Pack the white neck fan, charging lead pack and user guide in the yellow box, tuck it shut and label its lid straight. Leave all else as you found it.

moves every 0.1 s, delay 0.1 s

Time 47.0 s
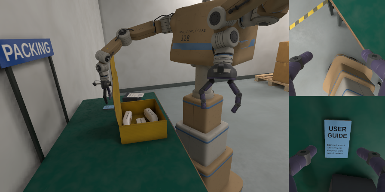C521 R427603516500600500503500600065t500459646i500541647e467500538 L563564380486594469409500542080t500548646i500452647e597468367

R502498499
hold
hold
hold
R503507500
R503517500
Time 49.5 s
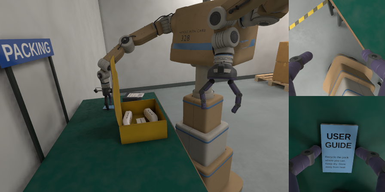C521 R427615515500600500503500600054t500468646i500538647e471512530 L563564379486594469409500542080t500548646i500452647e597468367

Rt500506500i500495500
Rt500501500i500499500
Rt500504499i500495500
Rt500506498i500492499
R503499502
R503492501t500506499i500492499
R503483501
R503470502
R507461503500499500500
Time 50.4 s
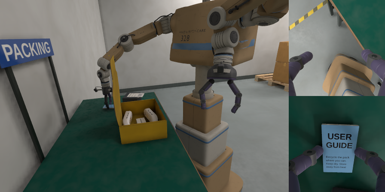C521 R428612515500600500503500600051t500470646i500537646e468505536 L562564379486594469409500542080t500548646i500452647e597468367

R518454506499498500500
R530455510
R541461511500498499500
R548467509500497499500
R552474503500496499500
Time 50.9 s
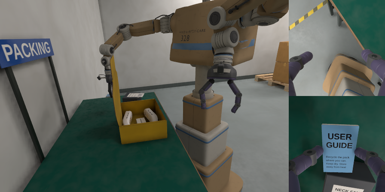C521 R441591519499600499500501600050t500470646i500537646e468489559 L563564380486594469409500542080t500548646i500452647e597468367

R554479496500497499500
R555484487500497499500
R553489480500497499500e496495489
R550493472501496498500e491496472
R547495465500496498500e489499459
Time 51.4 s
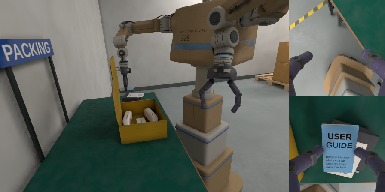C521 R468582514498600499494501600050t500470646i500537646e468486559 L562564380486594469409500542080t500548646i500452647e597468367

R540498459500497499500e490502450
R535499454500497499500e493502441
R528501451500497499500
R523501447500497499500
R518503445500497500500
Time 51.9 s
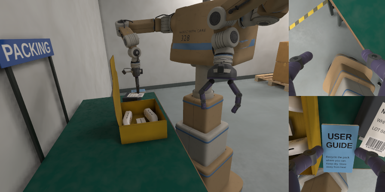C521 R486582491500600499488501599050t500470646i500537646e467487530 L563564379486594469409500542080t500548646i500452647e597468367

R512503446500497500500
R508504445
R504504444499498500500
R500504446499498500500
R497504449499498501500
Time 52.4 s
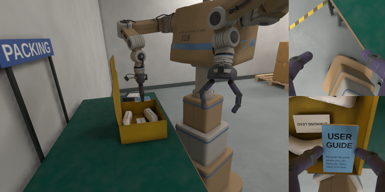C521 R491585462500600500484500599050t500470646i500537646e477490504 L563564379486594469409500542080t500548646i500452647e597468367

R495502457499499501500
R495501470
R496500486
R498499497
hold
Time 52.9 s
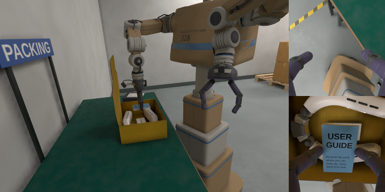C521 R489587444500600500483500598050t500470646i500537646e485492492 L563564379486594469409500542080t500548646i500452647e597468367

hold
hold
hold
R500499502
R500500504
hold
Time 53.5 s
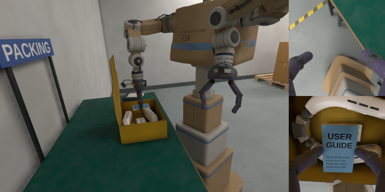C521 R489587445500600500483500598050t500470646i500537646e485492493 L563564379486594469409500542080t500548646i500452647e597468367

R500499503
hold
hold
R497511500
R494524499
R495533499
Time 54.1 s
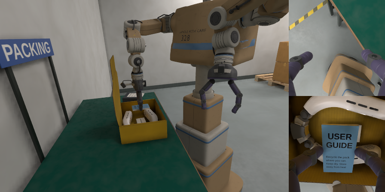C521 R488589445500600500483500598050t500470646i500537646e485493493 L563564379486594469409500542080t500548646i500452647e597468367

R497535500
R499532501
R500527502
R500521502
R501515501
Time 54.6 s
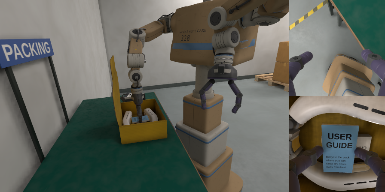C521 R487607444500600500483500598050t500470646i500537646e492507489 L563564379486594469409500542080t500548646i500452647e597468367

R501508502
hold
R500499502
hold
hold
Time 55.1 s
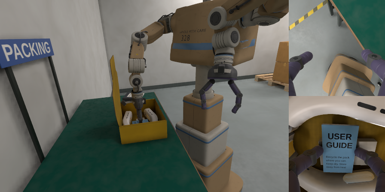C521 R487611444500600500483500598050t500470646i500537646e493509488 L563564379486594469409500542080t500548646i500452647e597468367

hold
hold
R501498502
hold
R501498502
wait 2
Rt500503500i500496500
Rt500500501i500499500
Rt500498500i500502500
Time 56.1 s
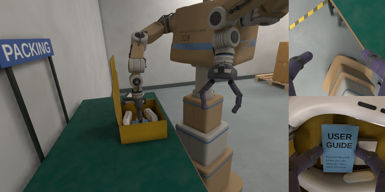C521 R487611444500600500483500598051t500469646i500537647e493508488 L563564379486594469409500542080t500548646i500452647e597468367

Rt500496500i500504500
Rt500490499i500507500
Ri500505500
Rt500494499i500499500
Ri500497500
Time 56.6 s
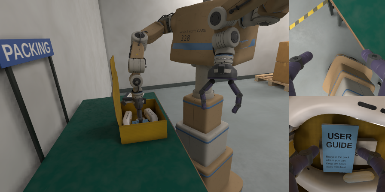C521 R487611444500600500483500598067t500460646i500543647e493508488 L563564379486594469409500542080t500548646i500452647e597468367

R501492502
R501482502
R500470502
R500459503
R501457502
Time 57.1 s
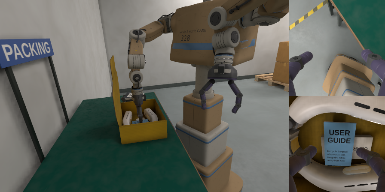C521 R487602444499600499483501598065t500459646i500540647e488500491 L563564379486594469409500542080t500548646i500452647e597468367

R501462502
R500474502
R500487502
hold
hold
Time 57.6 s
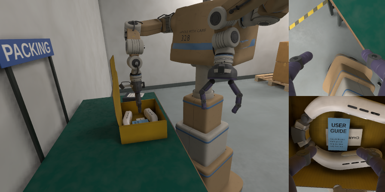C521 R487588444500600499483501598065t500459646i500540647e485493492 L563564379486594469409500542080t500548646i500452647e597468367

hold
R509493502501500499500
R519486502
R529477502500500498500
R536471503e501479497
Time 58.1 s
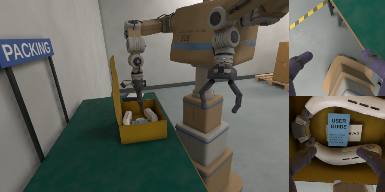C521 R492585444501600500483500598065t500459646i500540647e485490492 L563564379486594469409500542080t500548646i500452647e597468367

R540469505e505473495
R539472508501499500500e508469493
R532477509500500501500
R522485508501500501500
R512491505
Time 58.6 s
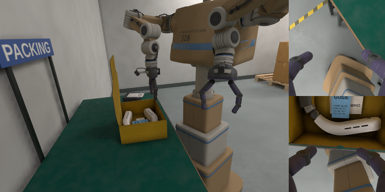C521 R510572447500600499483501598065t500459646i500540647e488478490 L563565379486594469409500542080t500548646i500452647e597468367

hold
R501499502500500500500
hold
hold
hold
B501502493
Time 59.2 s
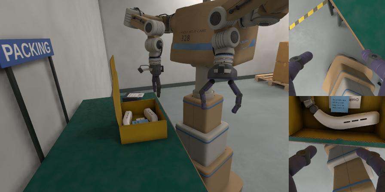C521 R512571448500600500482500598065t500459646i500540647e488478490 L563564379486594469409500542080t500548646i500452647e597468367

B503506479
B505511464
R500499500 B506515451
B508518440
B510520432
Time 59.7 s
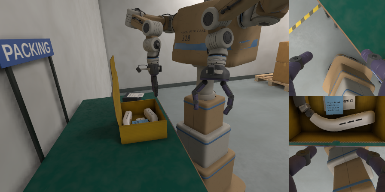C521 R508571451500600500494500600065t500459646i500540647e491478497 L551564377482594471415500552080t500548646i500452647e581468360

B511522427
B510522425
B510522425
B510520432
B509518441
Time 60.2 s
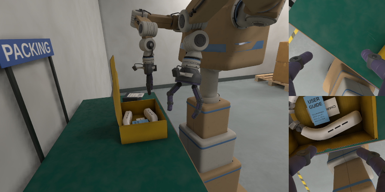C521 R503571461500600500520500598065t500459646i500540647e498478510 L525564378475594476431500573080t500548646i500452647e550468354

B506514453
B504510467
B502506482
hold
hold
